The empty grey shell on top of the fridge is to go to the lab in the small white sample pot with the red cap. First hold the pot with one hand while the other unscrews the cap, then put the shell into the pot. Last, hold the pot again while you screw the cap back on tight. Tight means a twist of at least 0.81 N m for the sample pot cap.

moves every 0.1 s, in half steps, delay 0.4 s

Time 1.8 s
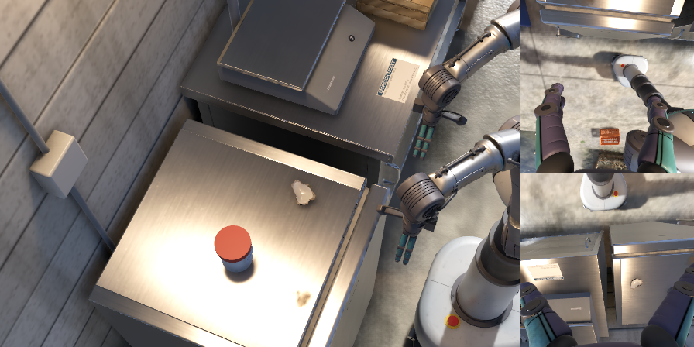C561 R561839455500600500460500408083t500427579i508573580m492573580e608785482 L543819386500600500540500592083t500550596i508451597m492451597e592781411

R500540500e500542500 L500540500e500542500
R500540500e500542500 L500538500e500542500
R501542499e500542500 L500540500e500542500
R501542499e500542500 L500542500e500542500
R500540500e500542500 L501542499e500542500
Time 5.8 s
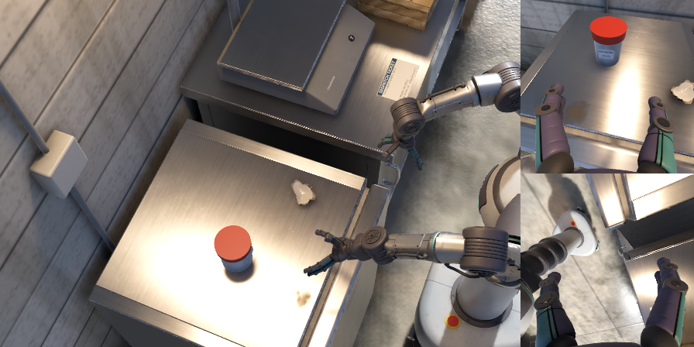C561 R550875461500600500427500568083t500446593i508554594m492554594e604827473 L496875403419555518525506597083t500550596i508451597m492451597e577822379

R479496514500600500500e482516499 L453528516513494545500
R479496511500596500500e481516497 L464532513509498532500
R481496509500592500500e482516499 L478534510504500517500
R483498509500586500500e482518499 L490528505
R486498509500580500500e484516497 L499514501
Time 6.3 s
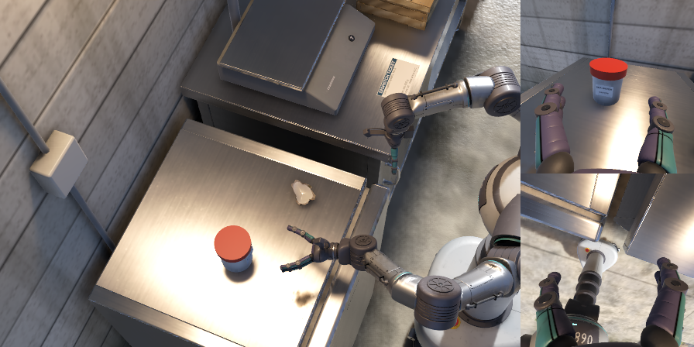C561 R544874464500600500507500600083t500446593i508554594m492554594e600830473 L481881407402511515516501599083t500550596i508451597m492451597e557848363

R486498506500572500500 L500504500
R488498508500562500500
R492498506500548500500
R496498502500524500500
hold
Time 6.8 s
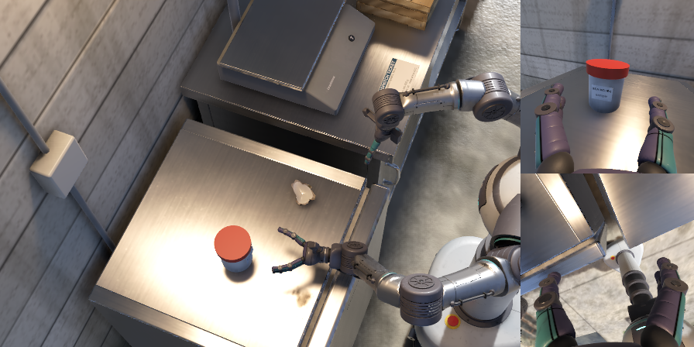C561 R540873466500600500576500565083t500446593i508554594m492554594e595835472 L477887409401500515515500599083t500550596i508451597m492451597e550856367

hold
R501500501500500500500 L490506502
L476514505
L457528509
L440536510
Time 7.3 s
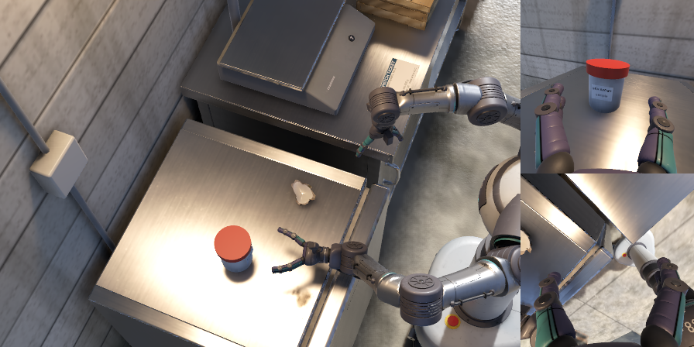C561 R538873467500600500591500541083t500446593i508554594m492554594e593837471 L477887409401500515515500599083t500550596i508451597m492451597e550856367

L434530510
L434518510
L435510509
L438504509
L451500507
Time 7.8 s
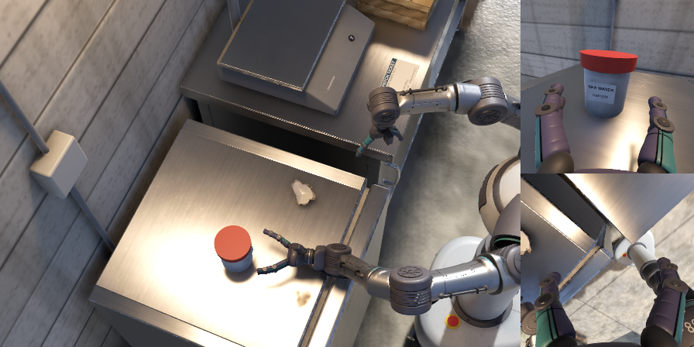C561 R538873467500600500591500541083t500446593i508554594m492554594e593837471 L466893410401500515515500599083t500550596i508451597m492451597e546861374

L466498504t500498500i500502500m500502500
L482496499t500495500i500505500m500505500
L492498500t500492500i500508500m500508500
Lt500490500i500510500m500510500
L500498500t500490500i500511500m500511500
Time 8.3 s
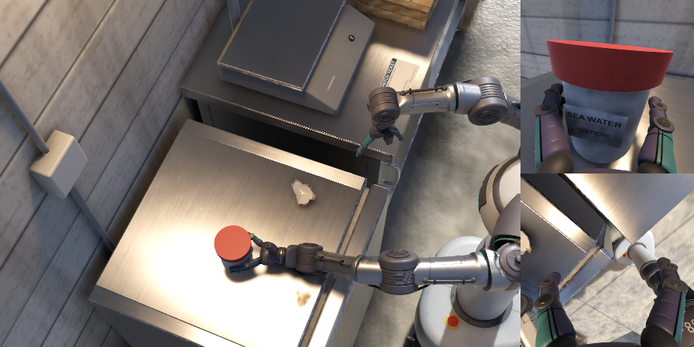C561 R538873467500600500591500541083t500446593i508554594m492554594e593837471 L451895413401501515515500599083t500550596i508451597m492451597e542874388

Lt500495500i500504500m500504500
Lt500487503i500510502m500510502
Lt500470500i500522501m500523501
Lt500458493i500533497m500533497
Li500534496m500534496
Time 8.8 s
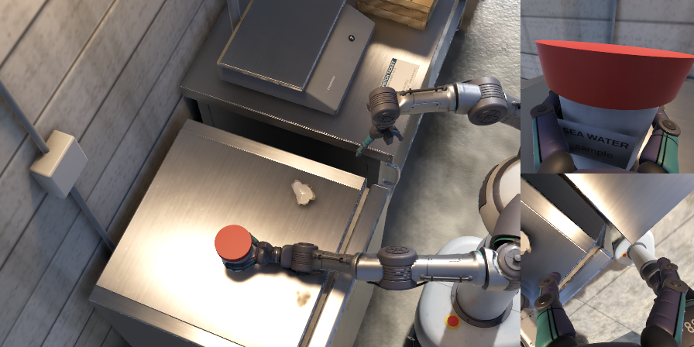C561 R538873467500600500591500541083t500446593i508554594m492554594e593837471 L449895413401500515515500599070t500542596i508461597m492461597e542878392

Lt500460490i500536495m500536495
hold
hold
L500498500
hold
R500496500 L501494501
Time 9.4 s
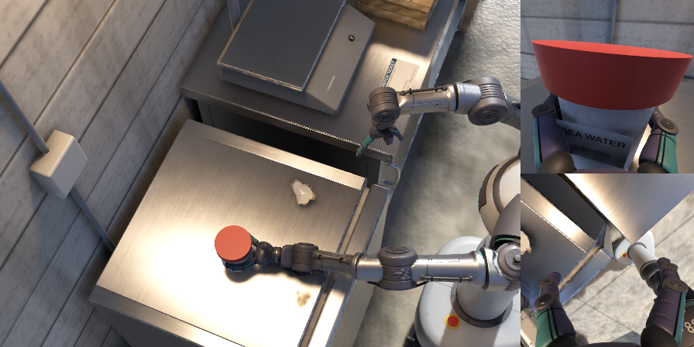C561 R538873467500600500591500541083t500446593i508554594m492554594e593837471 L449895413401500515515500599065t500537597i508461597m492461597e542878392

R500484500e497486500 L503482500e500484500
R500468500e500468500 L501468499e500468500
R500454500e497458500 L501454499e500456500
R500446500e497460500 L501446501e500450497
R501448499e497460500 L500448500e500450497
R501456499e500460500 L501456499e500458500
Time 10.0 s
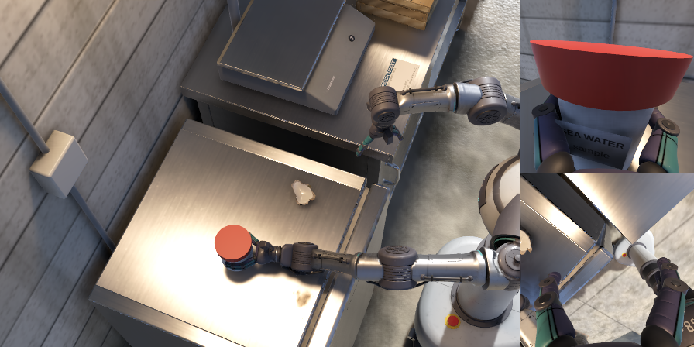C561 R538872467500600500591500541083t500446593i508554594m492554594e593836471 L449893413401500515515500599065t500537596i508461597m492461597e542876392

R501460501e500460500 L500458500e500460500
R501460501e500462500 L500460500e500462500
R500464500e500462500 L501464501e500464500
R500466500e500460500 L503466500e500466500
R500474500e501458499 L501472499e502472504
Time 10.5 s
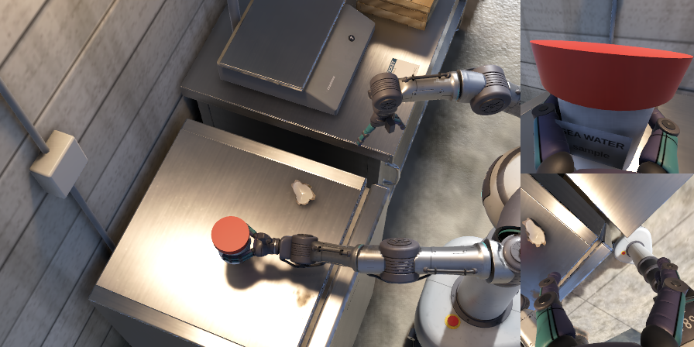C561 R538859467500600500591500541083t500446593i508554594m492554594e593825471 L449881413401500515515500599065t500537596i508461597m492461597e542864392

R500486500e500474500
hold
hold
hold
hold
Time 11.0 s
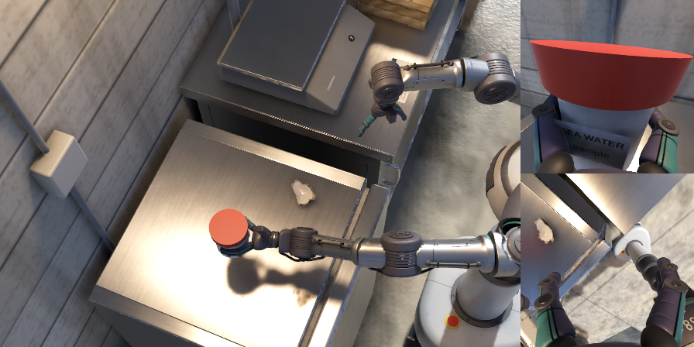C561 R538850467500600500591500541083t500446593i508554594m492554594e593814471 L449871413401500515515500599065t500537596i508461597m492461597e542854392

L512498508500502500500
L525500517500504500500
L551504530500508500500
L573504545500512500500
L589504554501514501500
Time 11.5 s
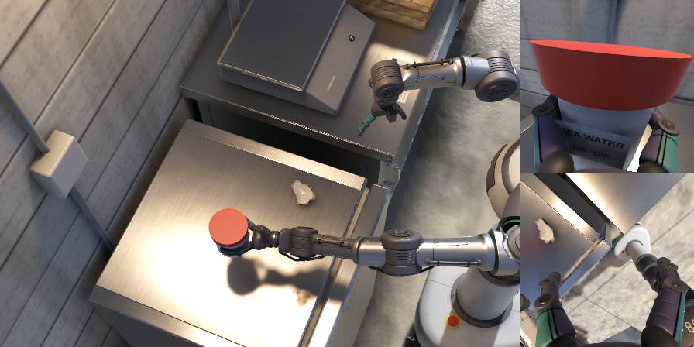C561 R538849467500600500591500541083t500446593i508554594m492554594e593814471 L449871413401500515515500599065t500537596i508461597m492461597e542854392

L598508559500516500500
L601508565500518500500
L601508565500518500500
L601508565500518500500
L601508562500516500500
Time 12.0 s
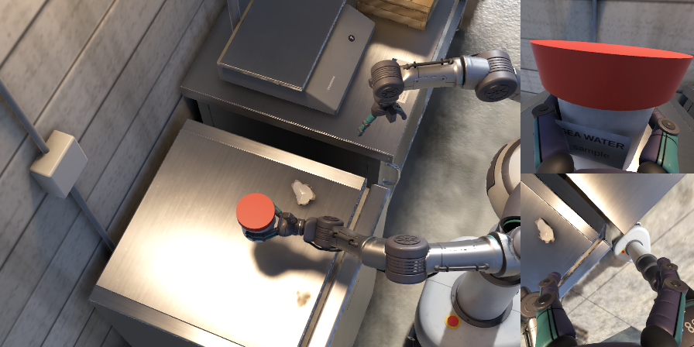C561 R538849467500600500591500541083t500446593i508554594m492554594e593814471 L467872424403500524524500597065t500537596i508461597m492461597e543843384

L601506562500516500500
L599506563500518500500
L599506563500518500500
L598506562500516500500
L598502562500516500500
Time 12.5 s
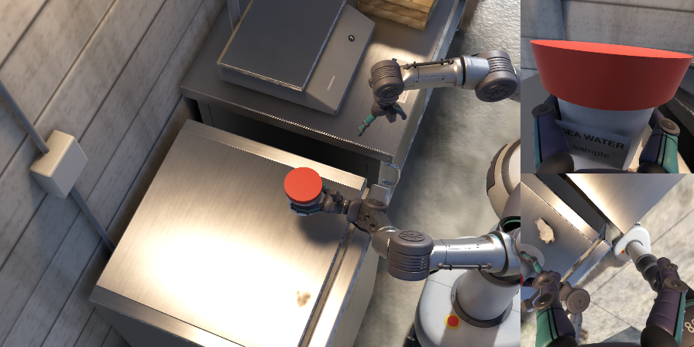C561 R538849467500600500591500541083t500446593i508554594m492554594e593814471 L494875441408499539539500592065t500537596i508461597m492461597e544838384

L598502562500516500500
L593500558500516500500
L582500550500514500500
L558500537500510500500
L536500522500506500500
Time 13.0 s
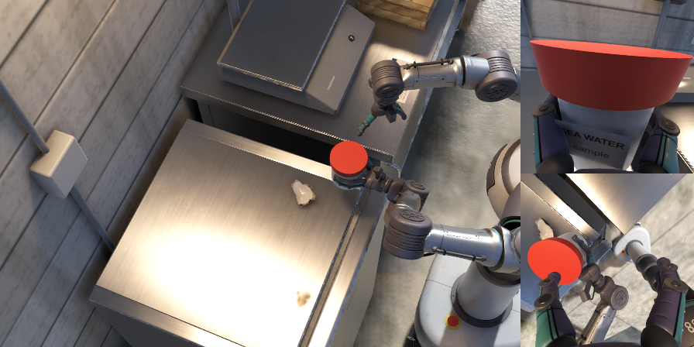C561 R538849467500600500591500541083t500446593i508554594m492554594e593814471 L520876458415499553553500585065t500537596i508461597m492461597e544838395

L517500510500504500500
hold
hold
L500498500
R501502499
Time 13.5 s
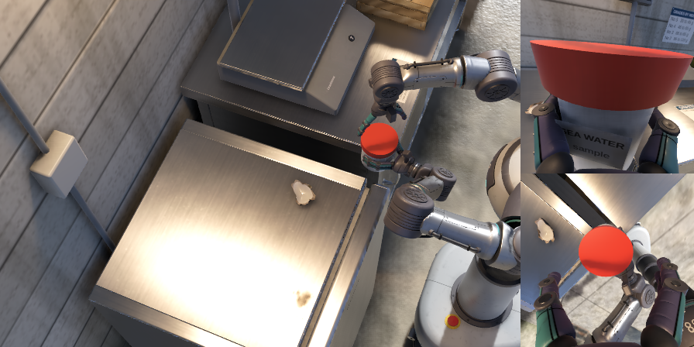C561 R538849467500600500591500541083t500446593i508554594m492554594e593814471 L537876468420499560560500580065t500537596i508461597m492461597e546840408

R501510499
R503520500
R503534500
R503546497501502499500
R503550497
R501546499
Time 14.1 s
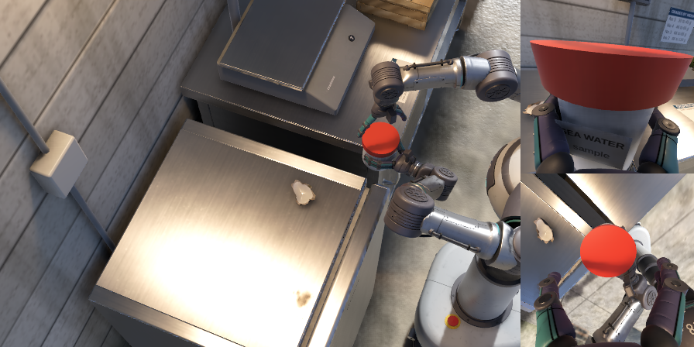C561 R538851467500600500591500541083t500446593i508554594m492554594e593813471 L537876468421500561561500579065t500537596i508461597m492461597e546840408

R500534500
R500524500
R501514499
hold
hold
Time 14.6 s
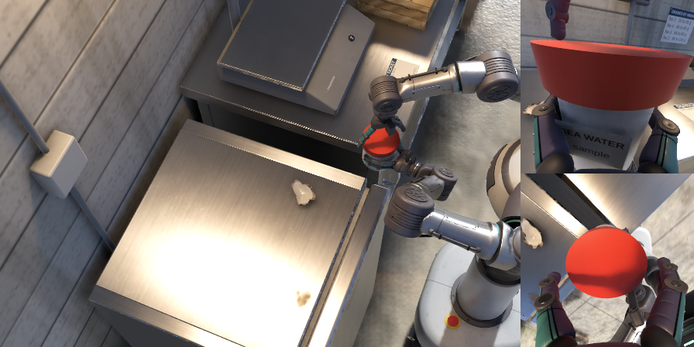C561 R538863467501600500591499541083t500446593i508554594m492554594e593813471 L537876468421500561561500579065t500537596i508461597m492461597e546840408

Rt500501501i500499501m500499501
Rt500504503i500496503m500496503
hold
Rt500505502i500494502m500494502
Rt500504501i500492501m500492501
Rt500502500i500494500m500494500
Rt500497499m500501500
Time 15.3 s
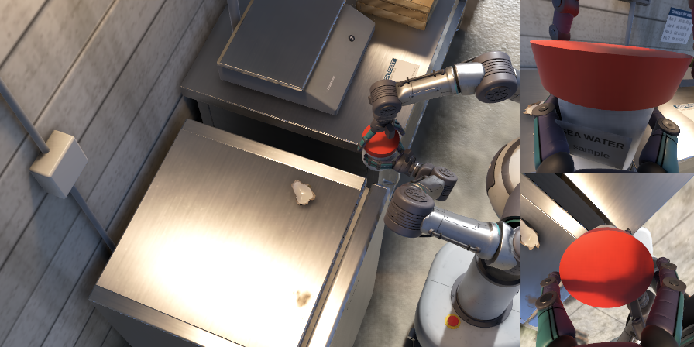C561 R538865467500600500591499541083t500447594i508553595m492553595e593814471 L537876468421500561561500579065t500537596i508461597m492461597e546840408

Rt500514504i500490503m500489503
Rt500532504i500477504m500475504
Rt500545500i500465501m500464501
R500500500500498500500t500542499i500464500m500464500
R500500500500490500500t500543498i500462498m500462498
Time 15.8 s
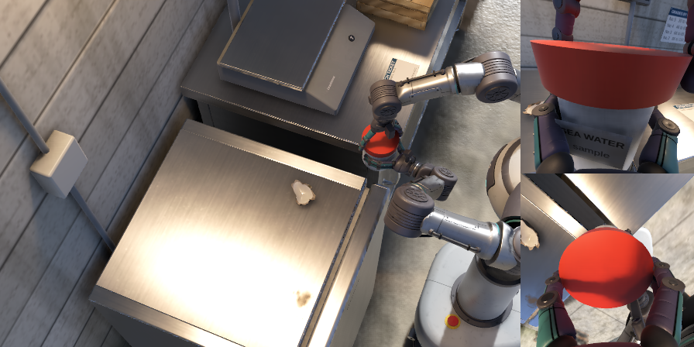C561 R538865467500600500591499541083t500449595i508545596m492547597e593814471 L537876468421500561561500579065t500537596i508461597m492461597e546840408

R501500501500482500500
R501500501500476500500
R501500501500474500500
R499500501500472500500 L500500500
R499500501501468501500 L499500501
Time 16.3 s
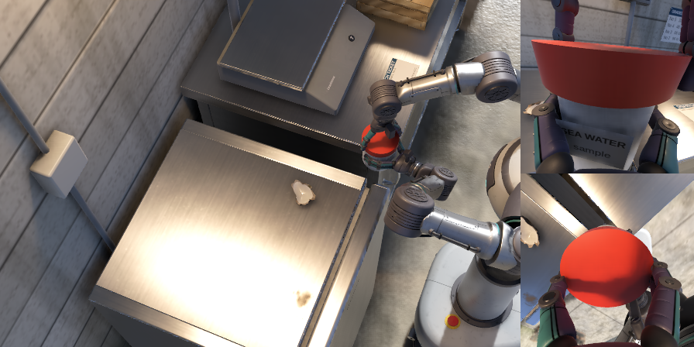C561 R538865467500600500589500545078t500455597i508544597m492544597e593814471 L537876468420500561561500580064t500537596i508462597m492462597e546840408

R500500500501468501500
R501500501500468500500 L501498501
R500500503500466500500 L501498501
R499500501501464501500
R500500500501462501500 L501500501t500465491i500536495m500536495
